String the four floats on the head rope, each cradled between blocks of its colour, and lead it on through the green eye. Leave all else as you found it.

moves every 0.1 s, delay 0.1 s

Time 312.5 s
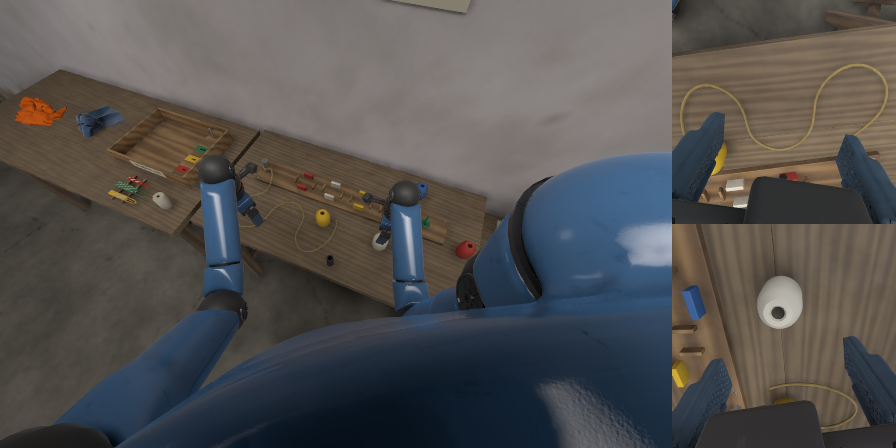C560 R541687351494599511471509405094e546652268 L431668355499599512424491564094e440638274

hold
B501501498
B505503494
L500500500 B509506487
B514509481
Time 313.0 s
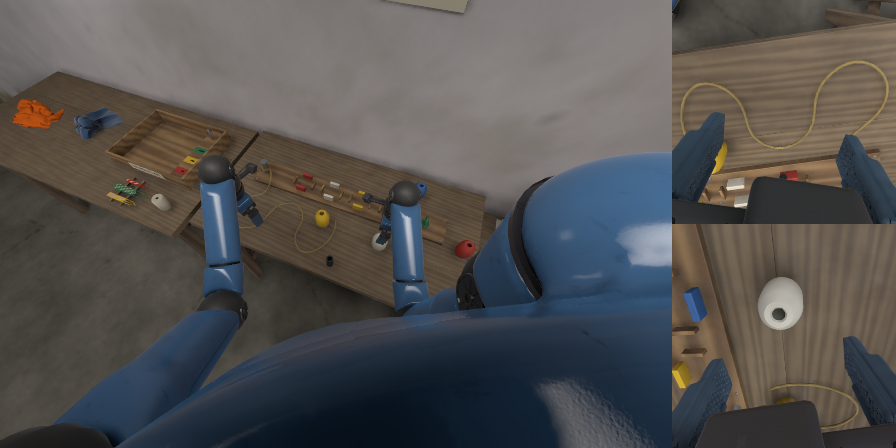C560 R541687352494599511471509405094e546652269 L431668356499599512424491564094e440638274

B518512475
B522514470
B526516466
B529518461
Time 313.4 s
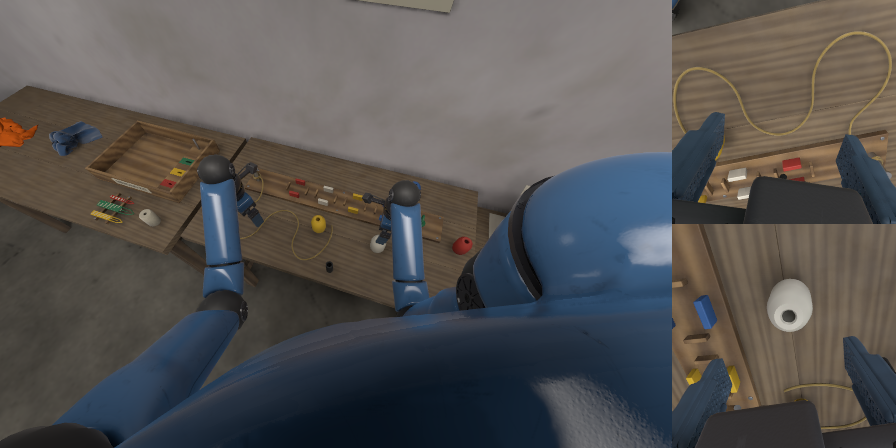C560 R541687352494599511471509405094e546652269 L431668355499599512424491564094e440638274

B531519457
B533520454
B535522453
B536522451
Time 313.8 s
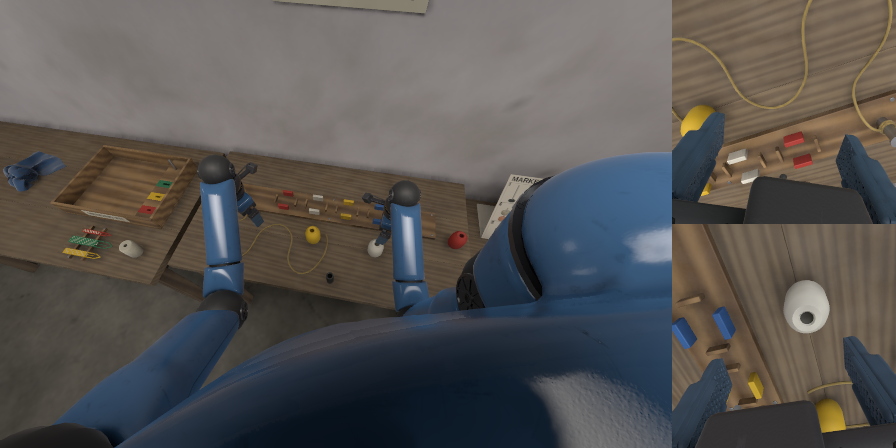C560 R541687352494599511471509405094e547652268 L431668355499599512424491564094e441638272

B536522451
B536522451
B535522452
B534520454
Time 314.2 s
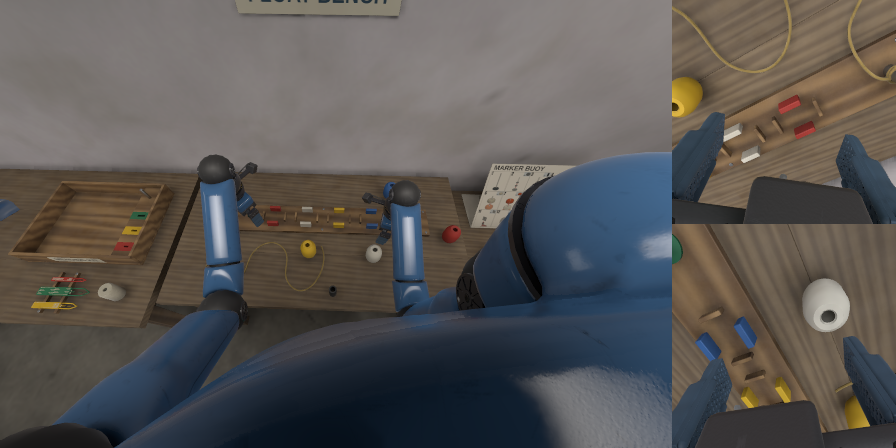C560 R541687351494599511471509405094e548652268 L431668355499599512424491564094e441638271

B532519457
B529518460
B526517464
B523515468
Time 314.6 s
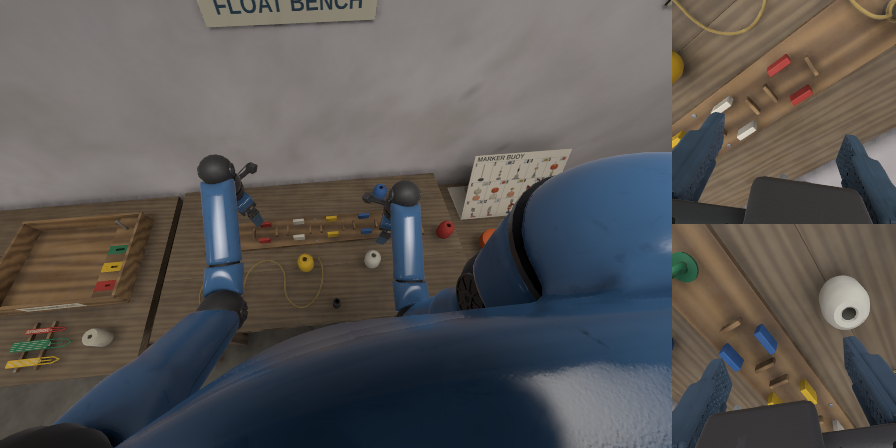C560 R541688351494599511471509405094e547652268 L431668355499599512424492565094e441638272

B519512474
B514509480
B510506486
B505504492
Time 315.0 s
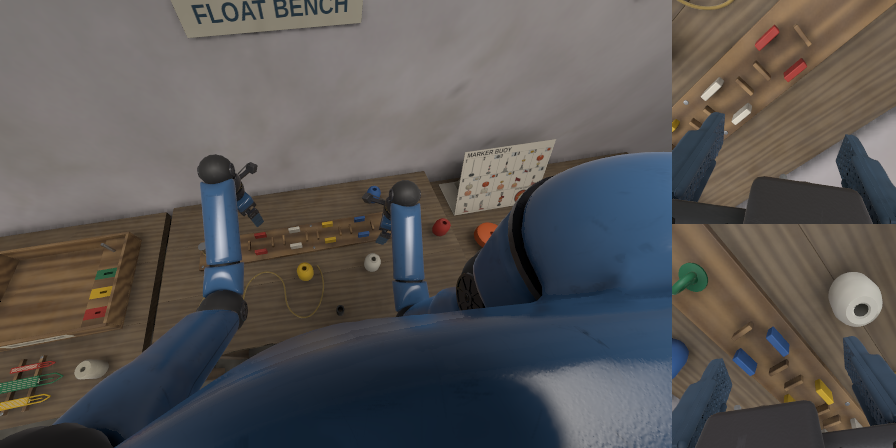C560 R542688351494599511471509405094e547652268 L431669355499599512424492564094e441638273

hold
hold
hold
hold
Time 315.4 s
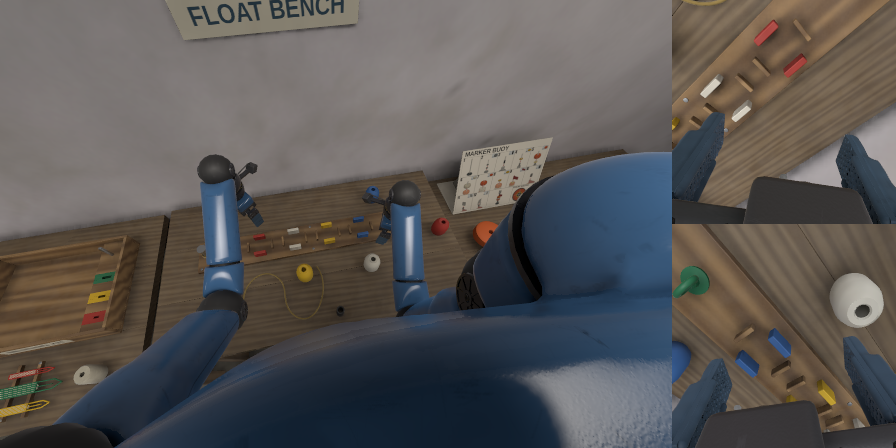C560 R541687352494599511471509405094e546652269 L431668355499599512424491564094e440638274

hold
hold
L514505496501502497488
L531511490501504494500
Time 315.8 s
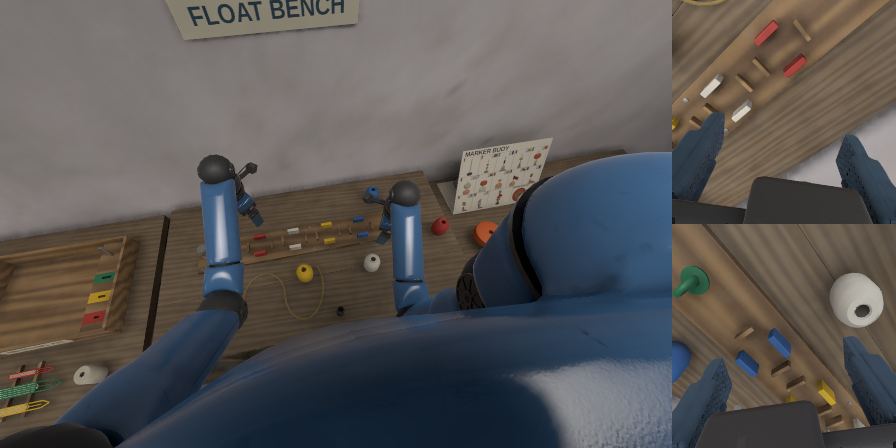C560 R541688351494599511471509405094e546652268 L431668355499599512424491564094e440638274

L544515485502507490500
L553517483504510487500
L556519482506511484500
L557519482507512481500
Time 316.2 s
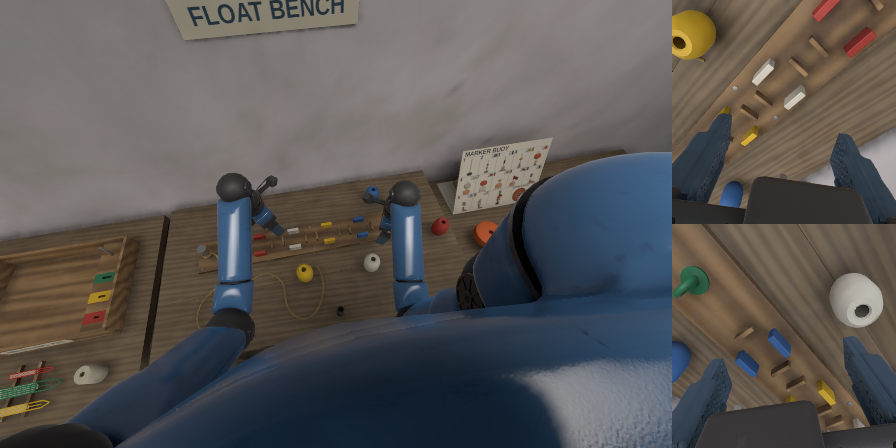C560 R541688351494599511471509405094e546652268 L449675350514598515431499572083e444643265

L558519482508514480500
L558518482509514479500
L558517482510513479500
L557517482511513480500
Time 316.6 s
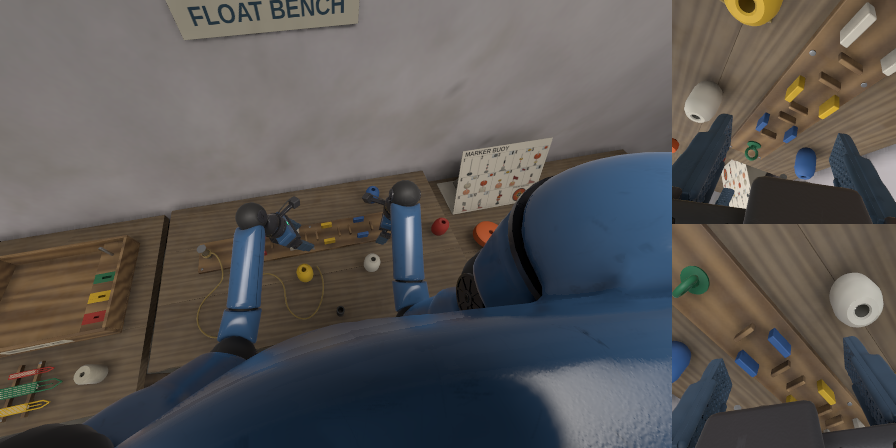C560 R541688351494599511471509405094e546652268 L475683341545587520448508585082e446649252

L557517482511512480500
L556516482511510481500
L555517483511508484500
L553518485510507486500
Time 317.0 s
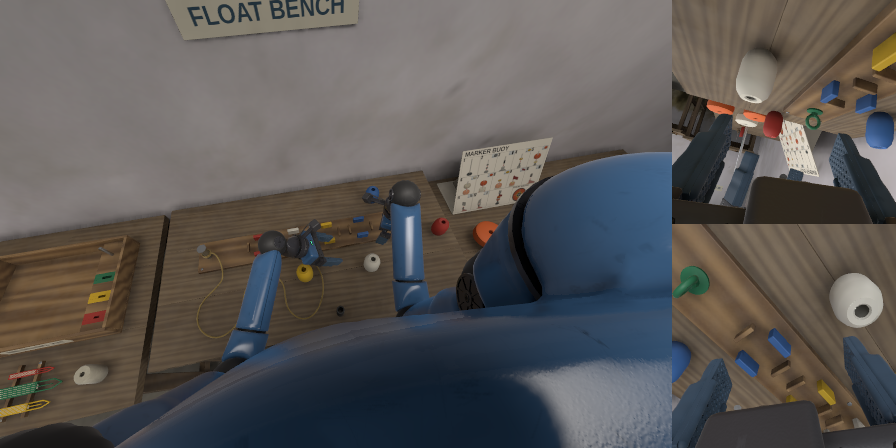C560 R541687351494599511471509405094e546652268 L503692333574564522467505594082e448651241

L544517490507505490500
L533514496504502494500
L518508499
hold
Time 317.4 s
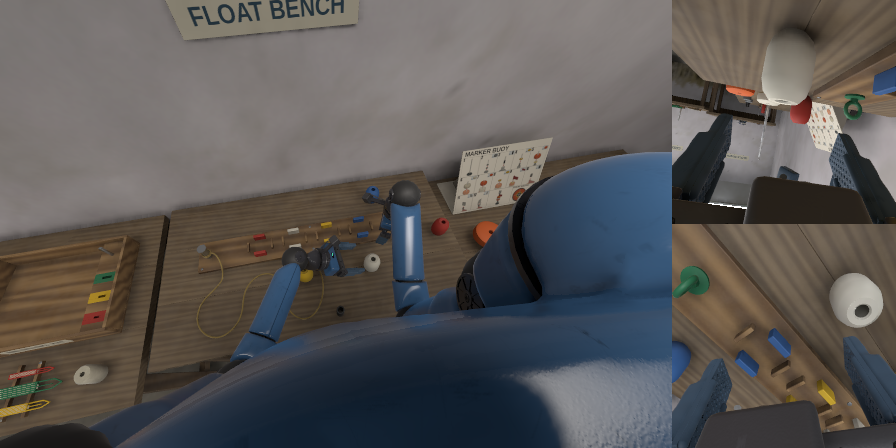C560 R541688351494599511471509405094e546652268 L521699329583552522473501596082e450651240

hold
hold
L500500500
R500505500e500505500 L500505500e500505500
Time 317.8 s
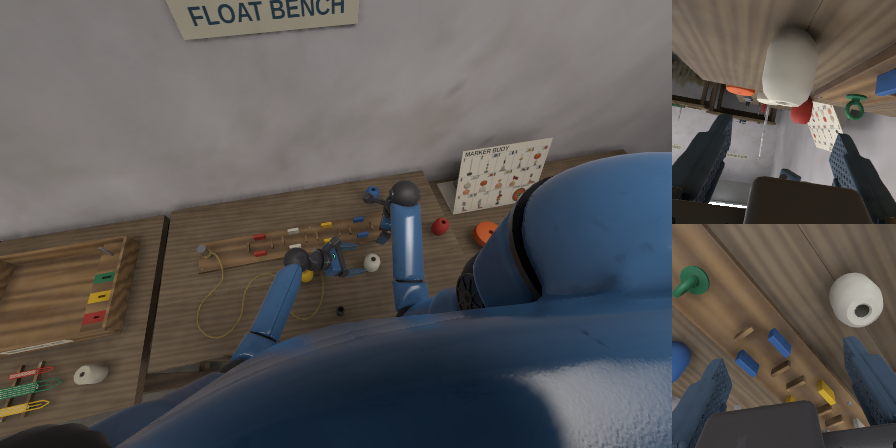C560 R541687351494599511471509405094e546652268 L521699329583551523473500596082e450651241

R500513500e500513500 L501513500e500513500
R500520500e500519500 L500520500e500519500
R500523500e500521499 L500523501e500520501
R500523500e500520499 L500522501e500520501
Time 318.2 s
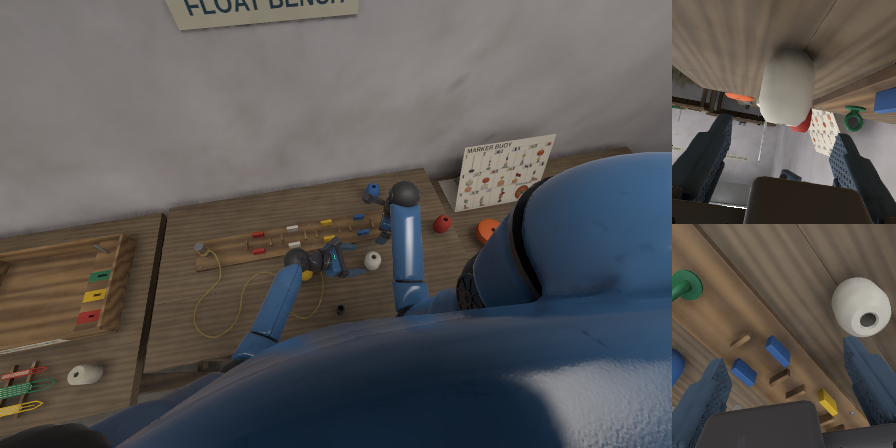C560 R541688351494599511471509405094e546651268 L521700329583552523473501596082e450650241

R500518500e500520500 L500518500e500520500
R500511499e500517502 L500511499e500517498
hold
hold
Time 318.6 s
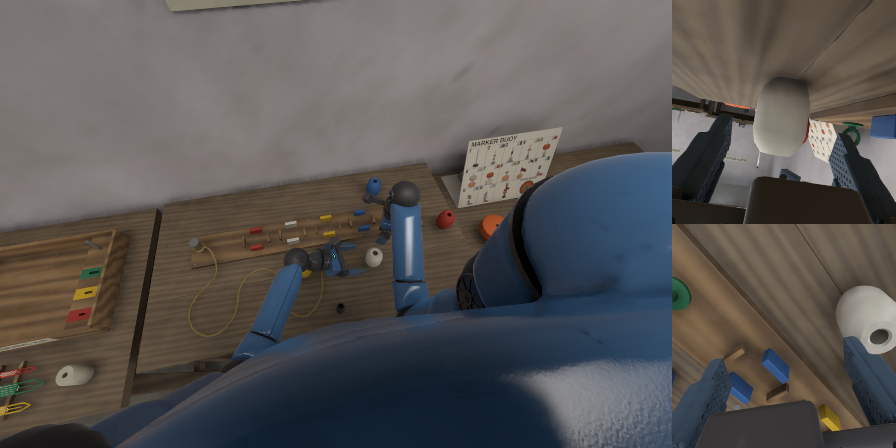C560 R541687351494599511471509405094e546652268 L521699329583551523473500596082e450651241

L500500500
hold
hold
R510502503502486495488 L507504502
R520504505503472489500 L514509503
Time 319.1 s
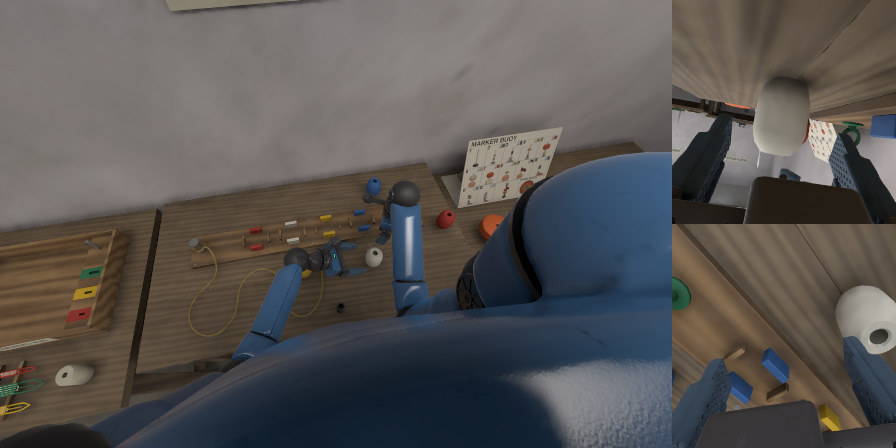C560 R541687351494599511471509405094e546652268 L521699329583552523473500596082e450651241

R523505505503464486500 L519512505501500500500
R523505505502459484500 L521513505
R522504505501457482500 L519511505
R521504505499456481500 L515509504500500500470
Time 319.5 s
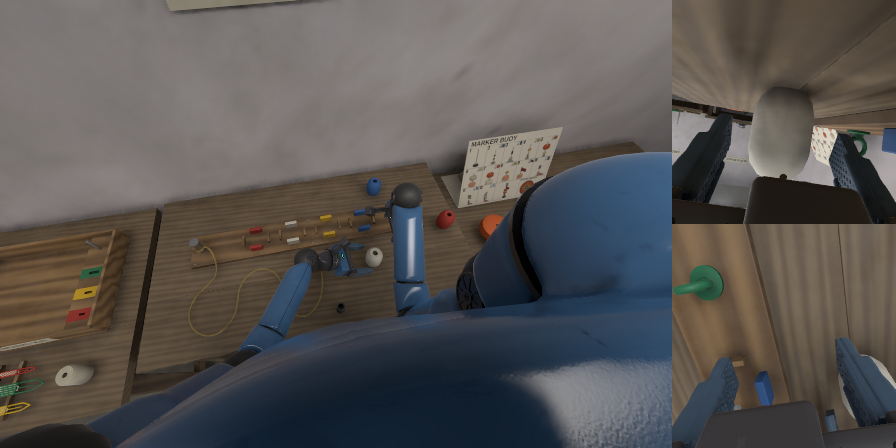C560 R551690354506599515526513404082e546652267 L529704331583551523474500596082e453650246

R519503505497457481500 L509506502
R518503505495458480500 L504503501
R518503504493458480500
R517502503492459479500 L500500500
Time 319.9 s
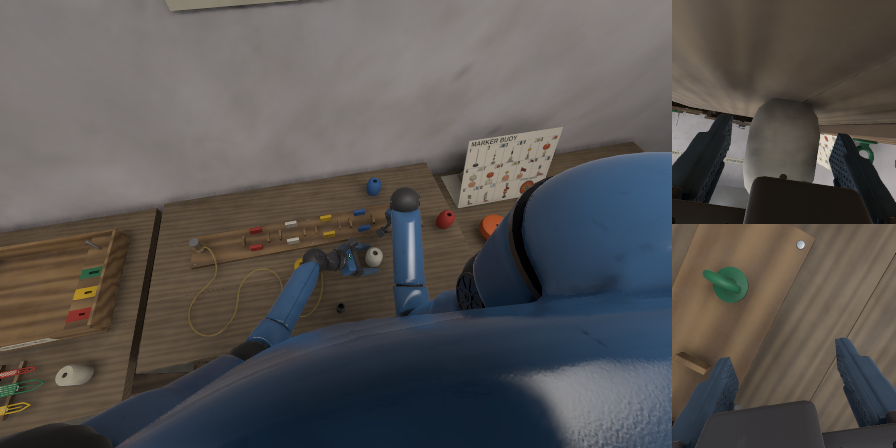C560 R559691356523595521581494441082e546652266 L533707332583551523474500596082e456649249

R517502503490460478500
R517502504488460478500 L500498499
R517502504486461478500 L498486500
R517502504485462477500 L494475503502502501493
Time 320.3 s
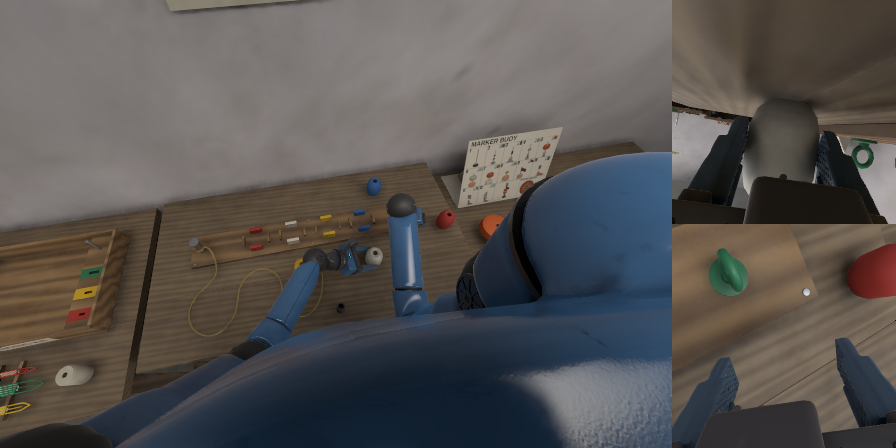C560 R567692358538589526592460502082e546652263 L534706332583551523474500596057e456649249

R516502504483463476500 L480473508512509506504
R516501504481464476500 L466477513523517511500
R517502504480465476500 L462484514530522514500
R518502504479467476500 L464492514533525516500
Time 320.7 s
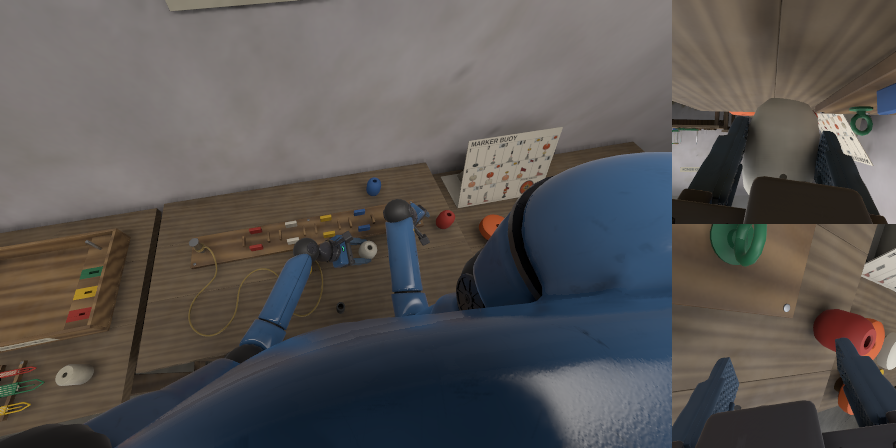C560 R575693360553580530555441560082e546652263 L525696335581555522488480597057e453649248

R519502504477468475500 L467496513533527516500
R520503504476469474500 L470497512532528516500
R521504505474471474500 L471497511532529516500
R522504506474474475500 L472497510531530515500
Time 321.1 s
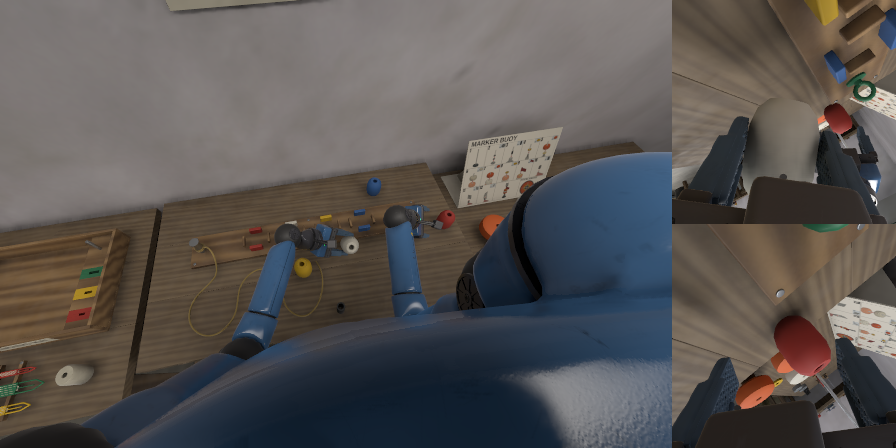C560 R583695361565568534495460591082e546652262 L510693341575563520533438571057e451649251

R522506507479479480500 L472497511530531515500
R520508507485486486500 L472498511529532515500
R512505504492493493500 L473498510528533514500
L472497510528533514500
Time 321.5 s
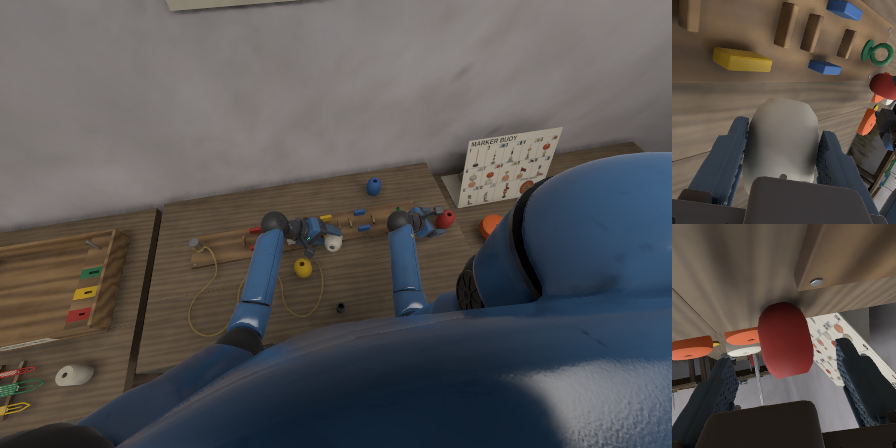C560 R593698364574558535459498591082e546652265 L497692346568571517570430513057e449647257

R500500499 L471497510527534514500
L471496511527535513500
L470497511526536513500
L468497512524537513500
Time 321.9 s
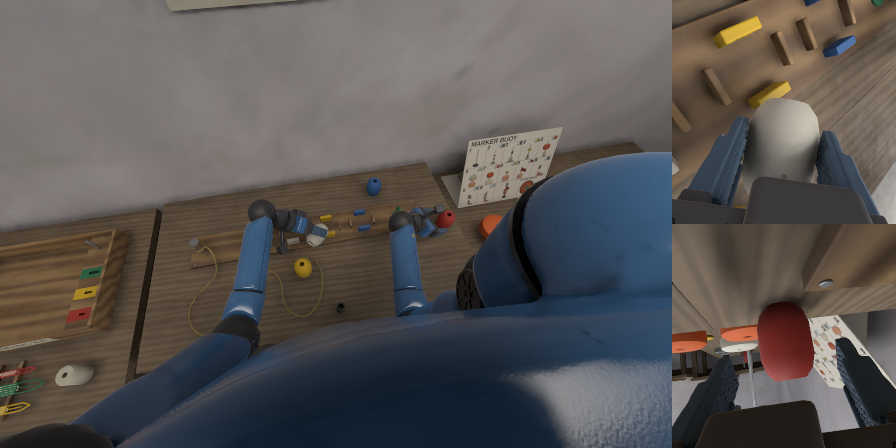C560 R594698365574557535457500590082e546652265 L484690351561578514572453448057e447645263

L464497514523537513500
L462498514522536512500
L467503512516527508500
L475508509509517505500
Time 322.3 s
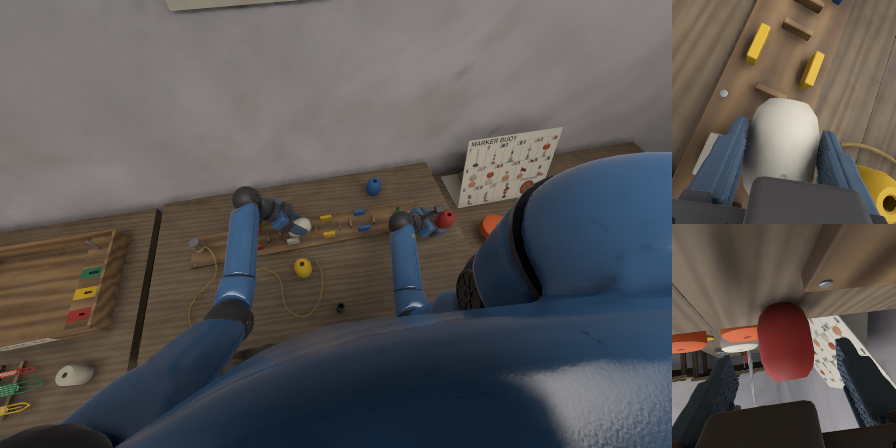C560 R594698365574558535457500590082e546652265 L471689356554584511540486410057e443641270

L486506505505508503500
hold
hold
hold
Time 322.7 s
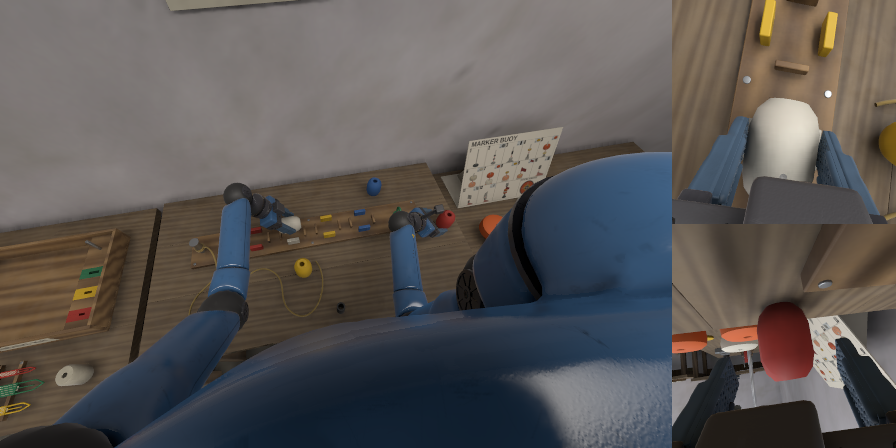C560 R594698365574557535457500590082e547652265 L462692359550586510519501402057e441639273

hold
R506504503 L500508500
R512509506 L501516500500500499500
R517512508 L501519500
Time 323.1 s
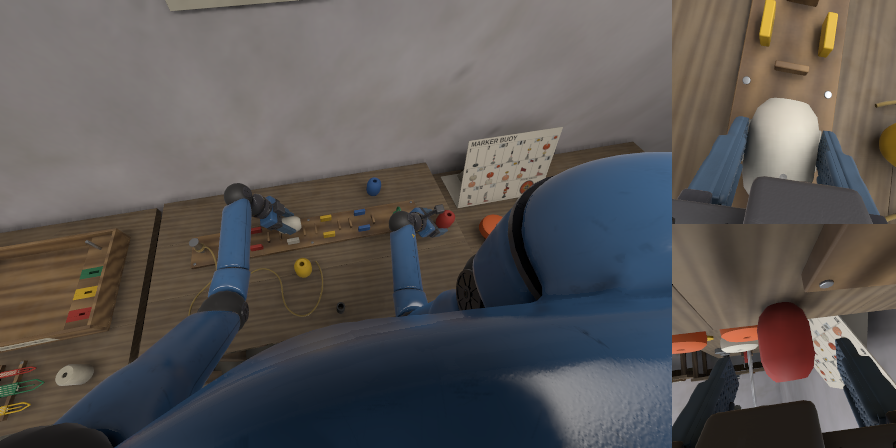C560 R594698365574557535457500590082e546652266 L462692359550586511520501402057e441639274

R518513509 L500517500
R517513508 L500512499500500500500
R514510506501500500470 L500507499500500500515
R508506503
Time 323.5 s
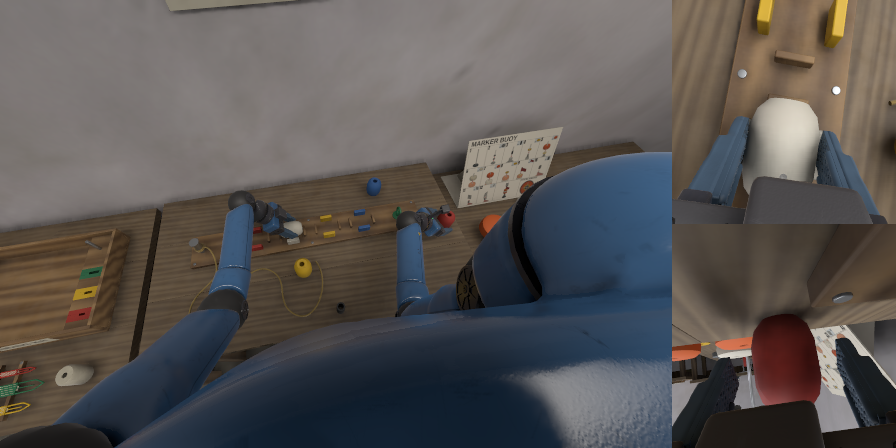C560 R603705369574558535457500590082e547652271 L462700359551585510519500402057e440638274

R504502502
L500500500
R500500500
hold
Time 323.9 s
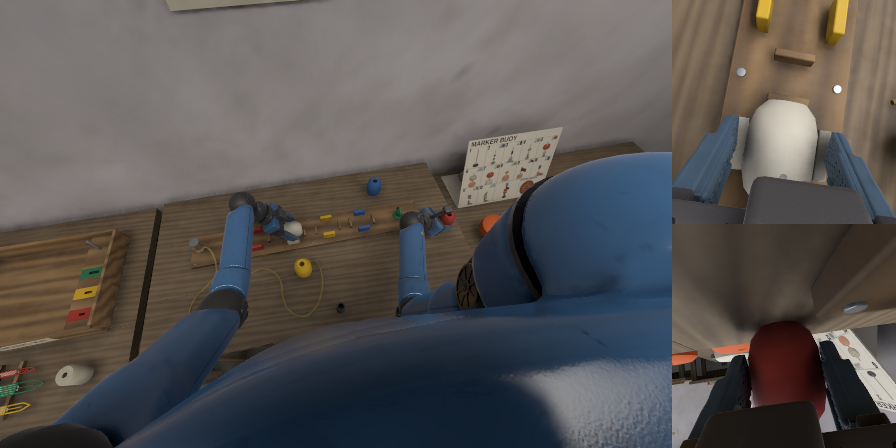C560 R605706370574557536457499590057e548652273 L462701359551585510519500402072e440638274

R499497500 L500497500
R495481499499500500493 L500486499
R489465498499500501504 L501474497501501500510
R476461497499501504500 L502468488509507503500
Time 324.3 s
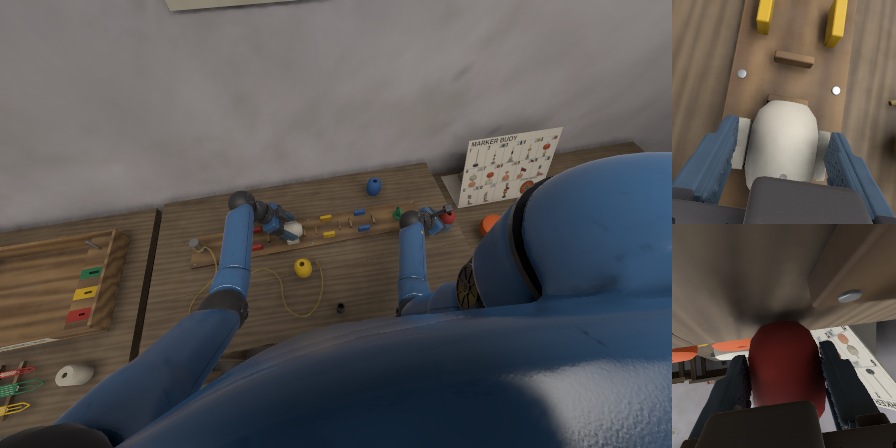C560 R604703370574557535457500590057e548652272 L462699359551585510519500402072e440638274

R463463496499501507500 L504467478517514506500
R453466495498500510500 L506475470524519509500
R447469494497500512500 L507486465529523512500
R442475494497501514500 L507494464530525516500
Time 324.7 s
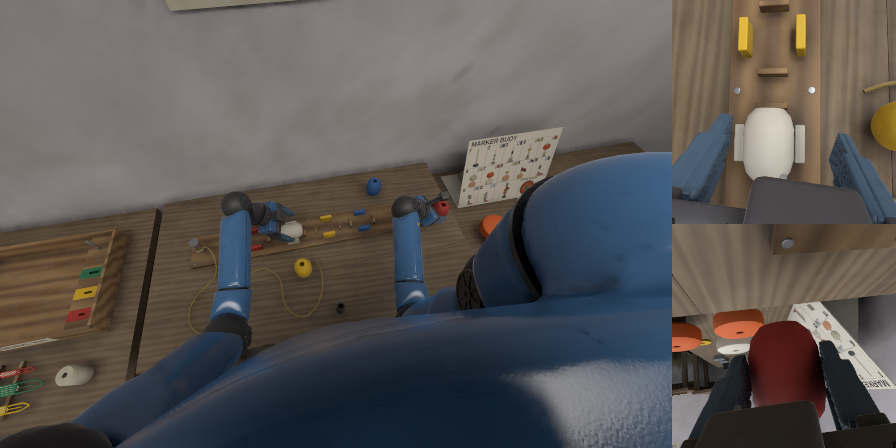C560 R589686368568565534457497590057e547652269 L464686351547586522500524403082e443646259

R439480495497501516500 L507496466530525519500
R436487495496501517500 L507498468529524521500
R434494494495501517500 L505499470527523522500
R433498494495502518500 L505500470526523524500
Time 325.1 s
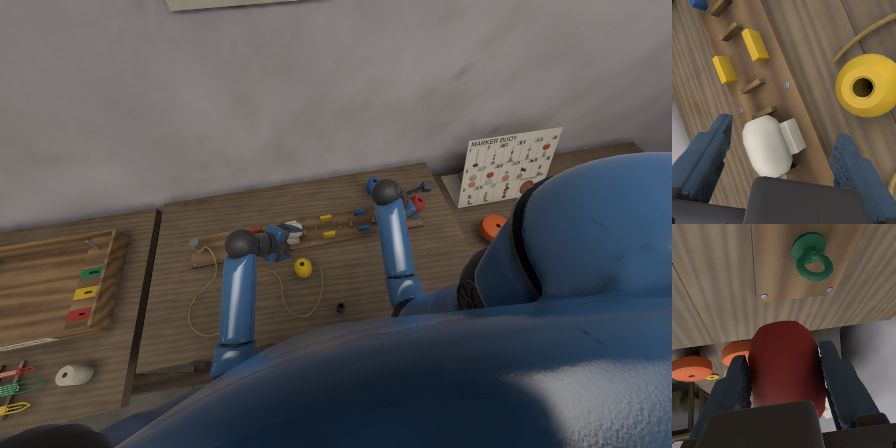C560 R566678366554578531459492591057e545652273 L466683337537583542461555426082e446652231

R432501493494502519500 L505501469525522527500
R431502493494501520500 L505503468523520529500
R431501494495501521500 L505506467521519530500
R435501494496502520500 L505513469519517530500
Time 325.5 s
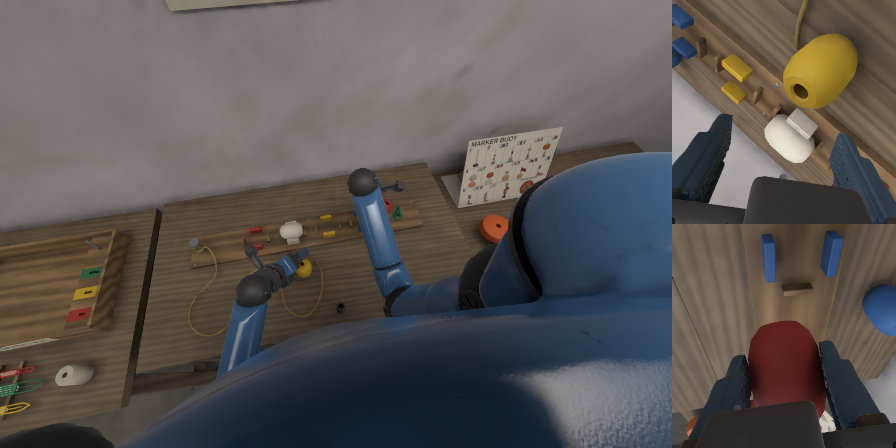C560 R532677363528593522464489593057e541651279 L469684322521573565416548474082e442650205

R441501494495502518500 L504520472516514528500
R442501494494502517500 L504523478513512524500
R438501494492502517500 L504523491509508518500
R434501493491502518500 L503521502506504511500
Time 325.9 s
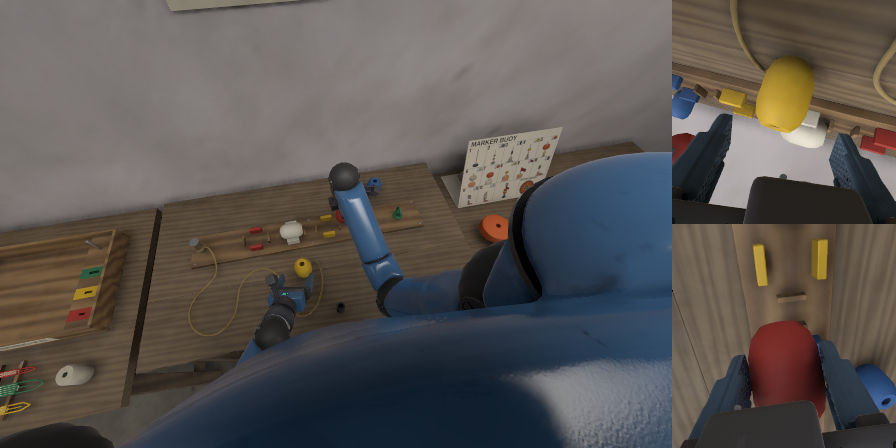C560 R505678360502599515470486594057e536650285 L471692309509561579401510504082e429645193

R432500493491502518500 L501512504
R432500493492502518500 L500503501500501501500
R432502493493502517500
R432505492493502516500
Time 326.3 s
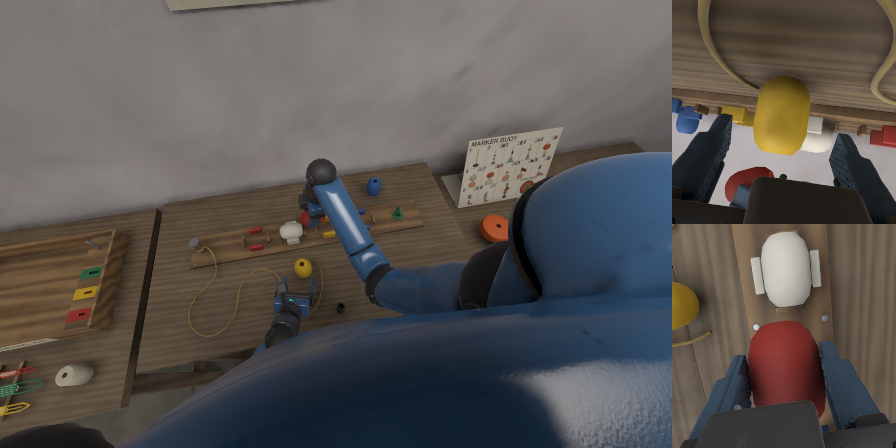C560 R480678357480598504474491596057e530647291 L471698310507557582400500508082e427645195

R433508493493502516500
R435512494493502515500
R436516494494502513500
R440519495495502511500
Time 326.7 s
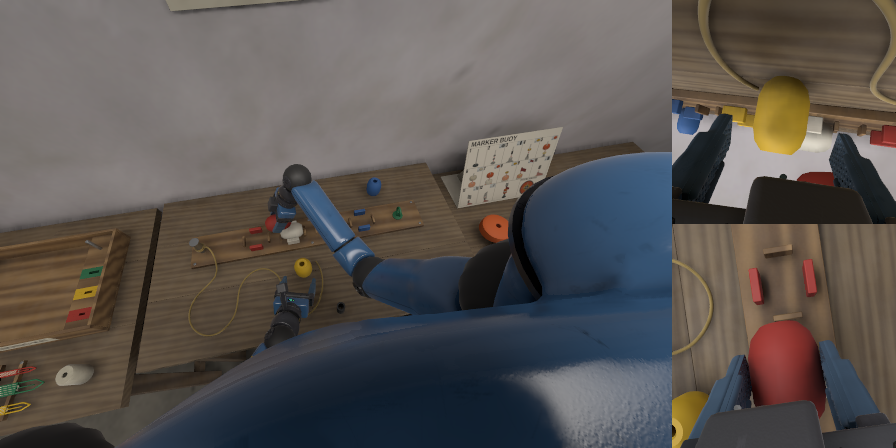C560 R450681354457590494478496597057e522643296 L471697310507558581400500508082e427645195

R452522496496501508500
R467522497498501505500
R483513498
hold
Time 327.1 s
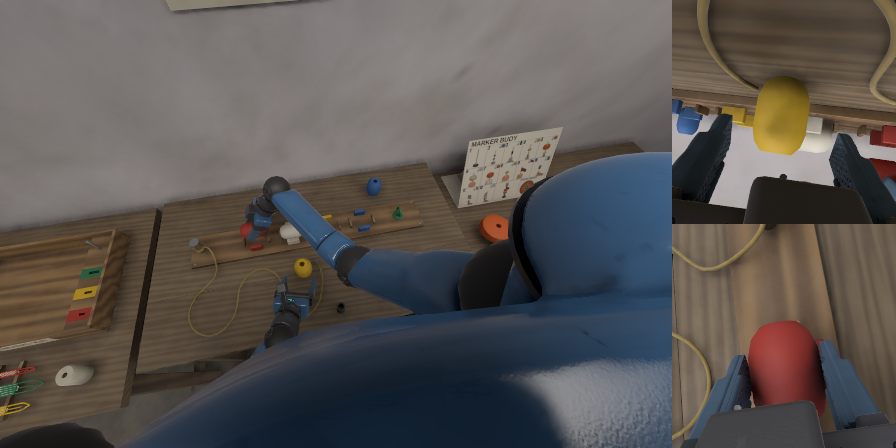C560 R425691351444582489480500598057e513638300 L471697310507558581400500508082e428645195

hold
hold
hold
R500509500499500500500
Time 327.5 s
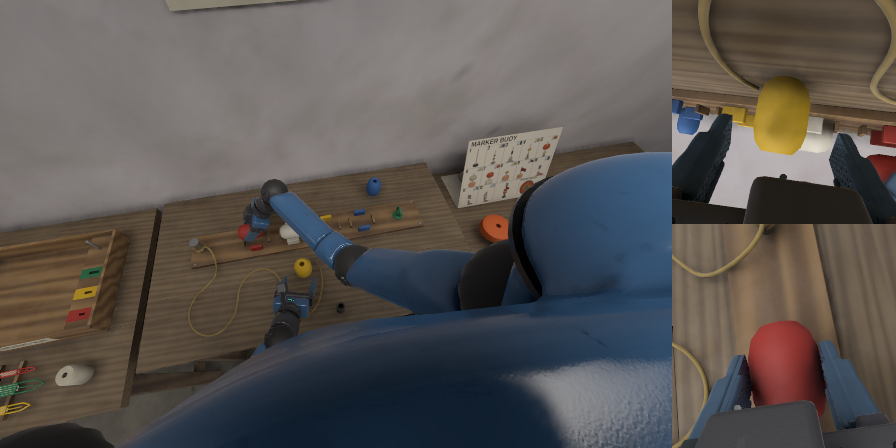C560 R424692351444582489480499598057e512638300 L471697310507558581400500508082e427645195

R501517500 L500500501
R501519500 L501504507
R501518500 L502509513
R501513500 L502513518
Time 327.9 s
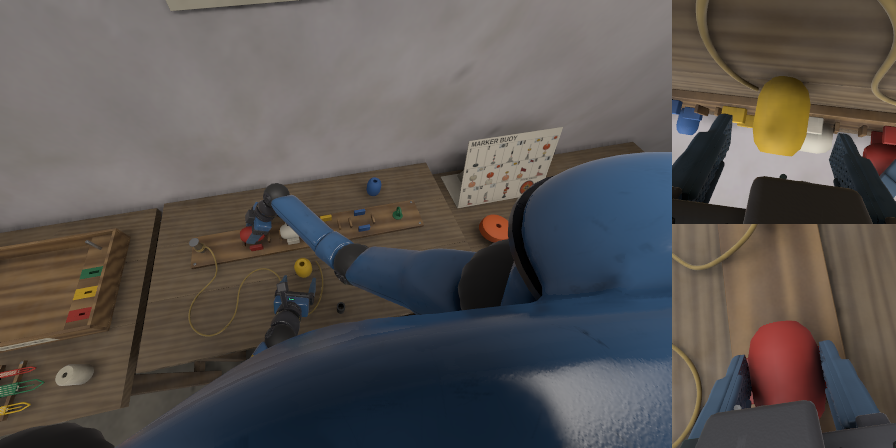C560 R424698351444582488480500598057e512637301 L472698311507558581400500509082e429646196

R501507500500500500515 L502514520501499500500
R501503500 L502513518
L501510515500500500470
L500506509
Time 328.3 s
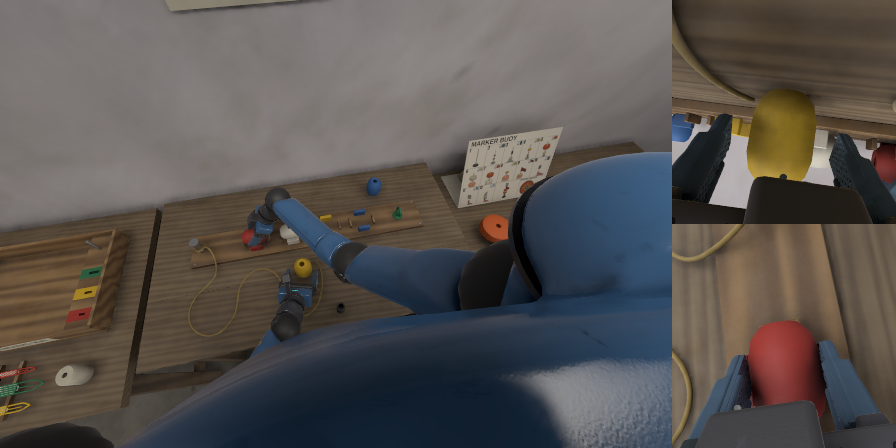C560 R424701351444582488480500598057e511637301 L472704318506557582400500508082e434649202

L500503504
hold
R500498501 L500500501
R502483502500500499500
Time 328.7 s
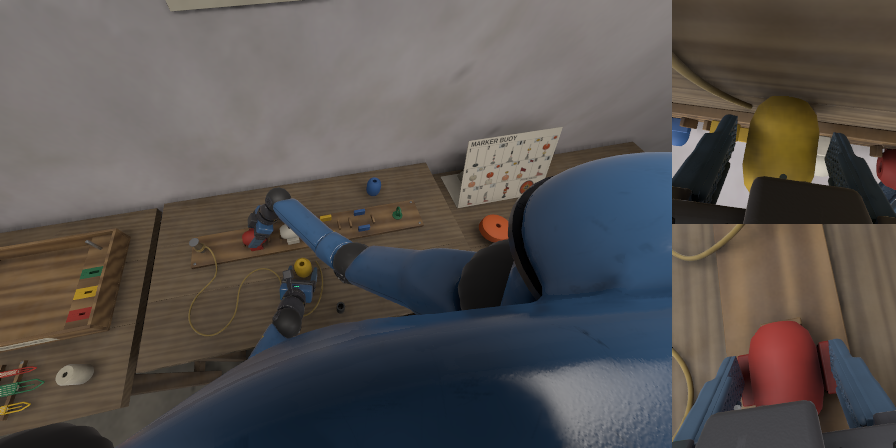C560 R424701351444582489480500598071e511637302 L472706322506557582400500508067e436649205

R508468503502499499510 L501498501
R526465509509496498500 L502485502
R545471516515493497500 L503472507499499497494
R555481520520491495500 L508473518493493485500
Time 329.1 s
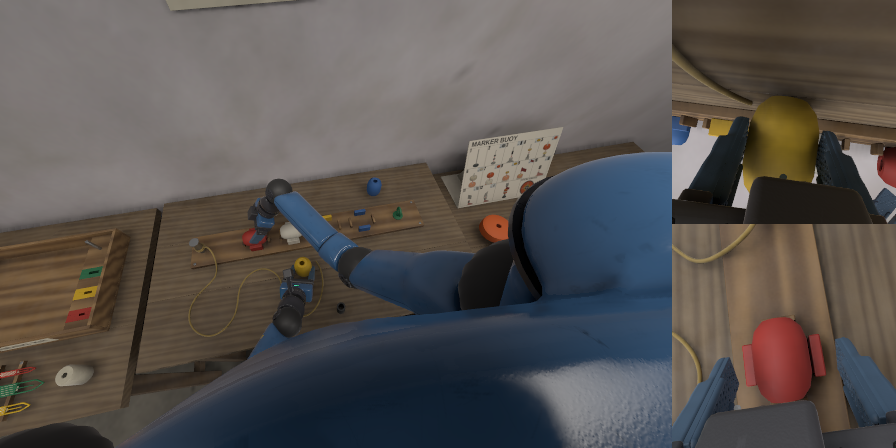C560 R430691353446584492478494597082e516640298 L473703322506557582400500508057e436649204

R559491522523489493500 L515478529487488471500
R561497523526488490500 L517485532482484464500
R563499525528486488500 L516492530478482463500
R563500525529485485500 L514495526476480465500
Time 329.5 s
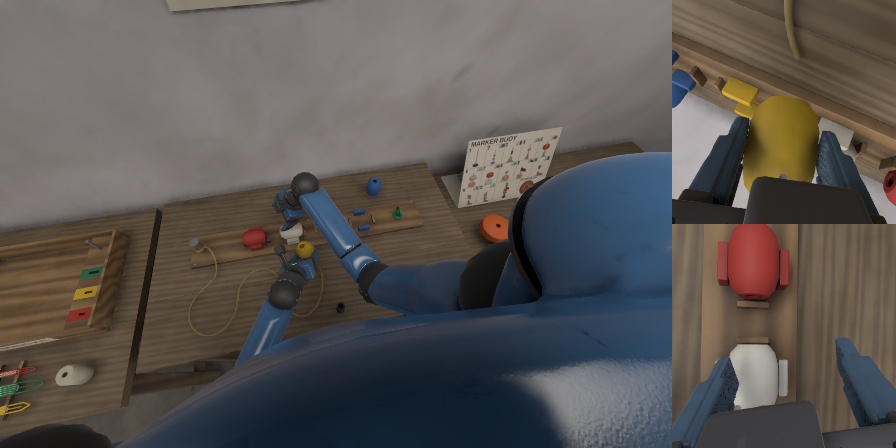C560 R452685362453587511464470588082e528647291 L477694332515565575405530493057e442652215

R564500524529485482500 L513495524474479467500
R565499523528485479500 L513496523472478469500
R565499524527485476500 L513496522471476471500
R565500525526486474500 L513495523469475475500
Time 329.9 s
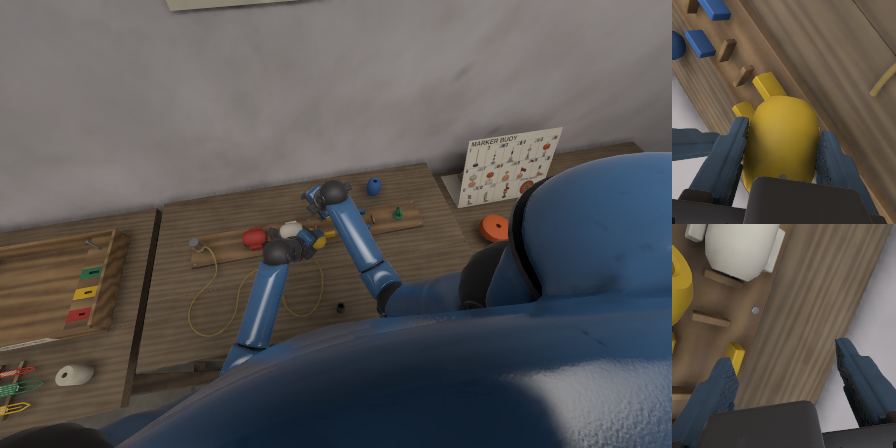C560 R484684373470585543433449554082e538651279 L484692345535578551447562442057e448652236

R565501524524487474500 L513495525467475477500
R564505523521489474500 L514495527466475480500
R563511522518491474500 L515495529466476483500
R560518521515492475500 L513499527472480488500
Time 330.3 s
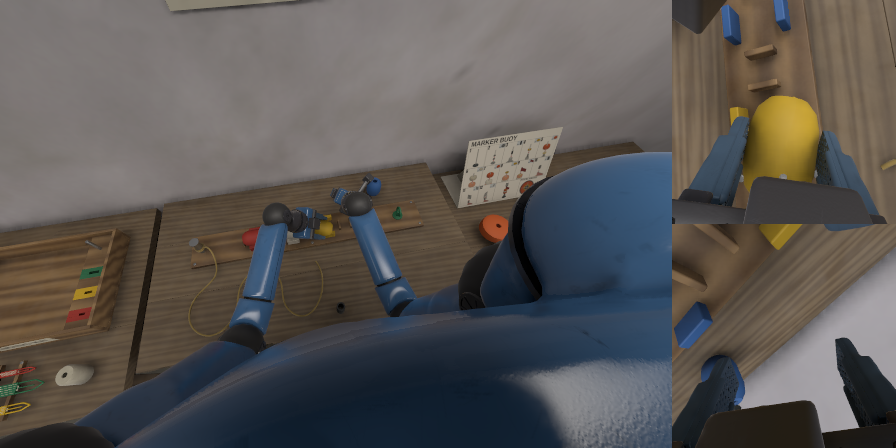C560 R512685384490573567408467522082e544652270 L490690356550583527496533406057e451645261

R556524521513494477500 L511505524480486493500
R543526521510496483500 L506506514490493496500
R529523520506498489500
R515514513503499494500 L499501499
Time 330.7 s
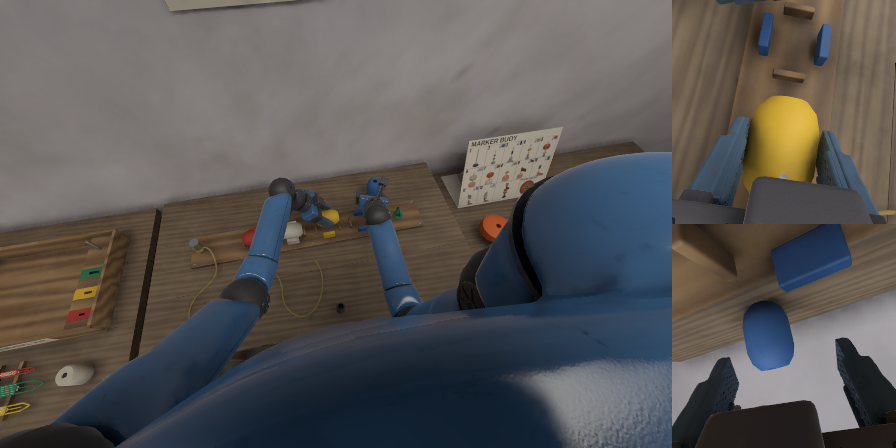C560 R534693392504561579401493510082e546652268 L495691365556582512519501402057e452634280

hold
R501501500
hold
hold
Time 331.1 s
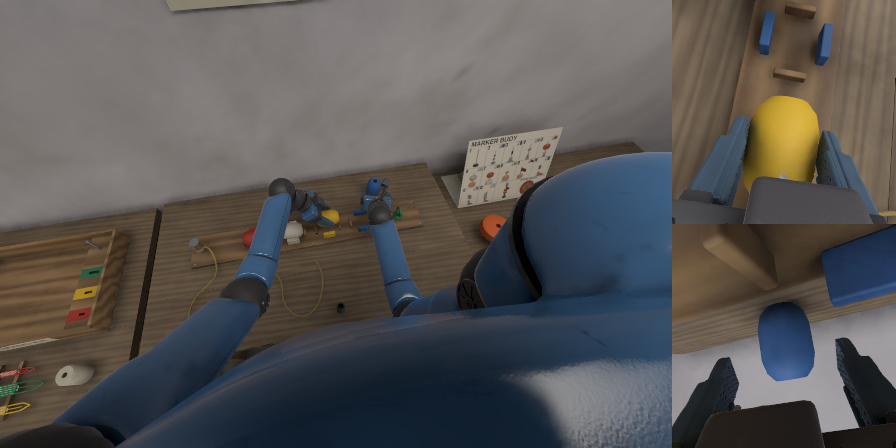C560 R539698397507558582400500508082e546652271 L495691366557582512520500402057e452634280

hold
R500504507 L500508500
R501509514 L500517499499500500500
R501511519 L500520499
